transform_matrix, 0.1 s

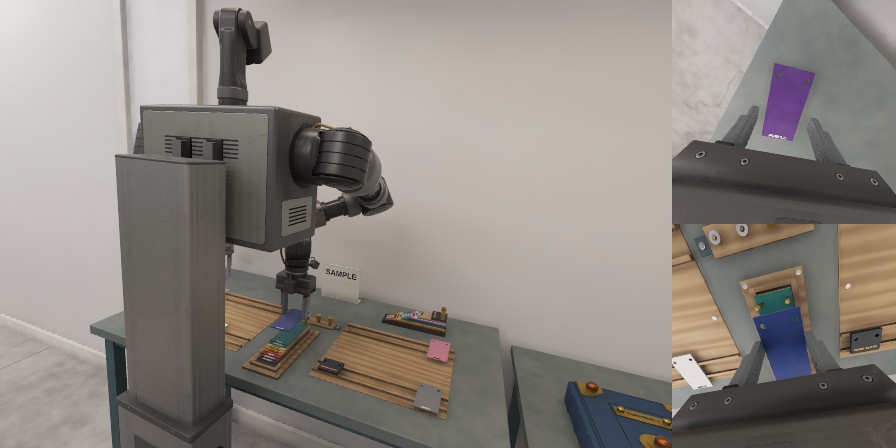R 273 -46 951, 0 0 -100, 6 -100 0, 57. L 541 498 894, 0 0 -100, 42 -91 0, 68. Base. Camera -576 -549 1437, 89 41 -21, 43 -90 7
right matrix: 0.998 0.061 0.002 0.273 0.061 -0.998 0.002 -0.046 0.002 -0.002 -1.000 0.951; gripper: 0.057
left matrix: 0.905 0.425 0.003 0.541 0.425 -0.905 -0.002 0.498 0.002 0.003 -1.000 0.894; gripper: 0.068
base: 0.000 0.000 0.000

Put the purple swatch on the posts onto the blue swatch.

right matrix: 0.998 0.061 0.001 0.272 0.061 -0.998 0.005 -0.043 0.001 -0.005 -1.000 0.944; gripper: 0.047
left matrix: 0.905 0.425 0.003 0.541 0.425 -0.905 -0.001 0.497 0.003 0.003 -1.000 0.895
